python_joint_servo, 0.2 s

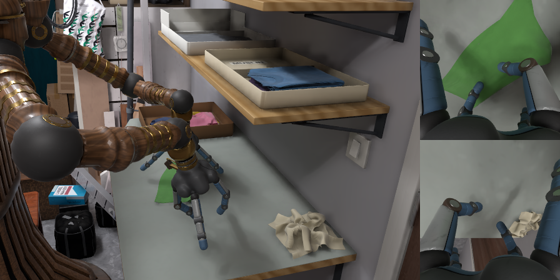R joints 73 85 -113 126 56 -62 78, 599 -331 887, 33 6 -94, 91 -27 31, 54, tips 0 -37 179, 146 0 158, 0 37 179, -146 0 158. L joints 30 55 -89 106 56 -100 -31, 574 5 837, 0 0 -100, 25 97 0, 54, tips 0 37 179, 144 0 159, 0 -37 179, -146 0 158. Torso joints 351. Camera 379 -1275 1552, 21 89 -41, 98 -22 3
right.servo_j([1.268, 1.486, -1.965, 2.196, 0.977, -1.080, 1.355])
right.gripper.move(0.054)
right.move_thumb(0.000, -0.037, 0.179)
right.move_index(0.146, 0.000, 0.158)
right.move_middle(0.000, 0.037, 0.179)
right.move_ring(-0.146, 0.000, 0.158)
left.servo_j([0.524, 0.958, -1.554, 1.857, 0.979, -1.747, -0.546])
left.gripper.move(0.054)
left.move_thumb(0.000, 0.037, 0.179)
left.move_index(0.144, 0.000, 0.159)
left.move_middle(0.000, -0.037, 0.179)
left.move_ring(-0.146, 0.000, 0.158)
torso.move(0.351)

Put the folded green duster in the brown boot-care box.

right.move_index(0.147, 0.000, 0.157)
right.move_ring(-0.146, 0.000, 0.157)
left.servo_j([0.529, 0.944, -1.572, 1.845, 0.959, -1.730, -0.554])
left.move_index(0.147, 0.000, 0.157)
left.move_middle(0.000, -0.037, 0.180)
